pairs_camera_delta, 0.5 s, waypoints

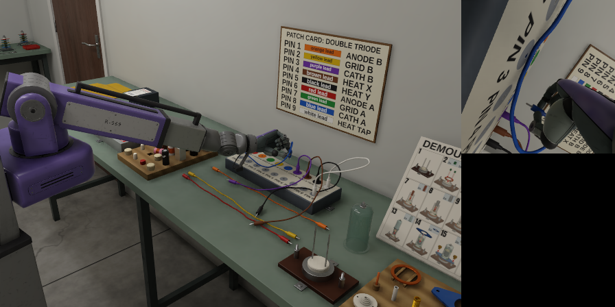R 210 -1 1412, 90 33 -28, 41 -43 81, 0, tips 18 37 104, 19 58 104, 7 32 70, -8 28 65, -17 31 56. Base. Camera 708, 1 -90 -43

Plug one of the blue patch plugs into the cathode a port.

position x=+0 y=+21 z=+6 thumb thumb_x=+0 thumb_y=+6 thumb_z=-3 index index_x=+2 index_y=-5 index_z=-3 middle middle_x=+0 middle_y=+0 middle_z=+0 ring ring_x=+0 ring_y=+0 ring_z=-1 little little_x=+0 little_y=+0 little_z=+1 | base forward=+0 left=+0 turn_left=+0.0
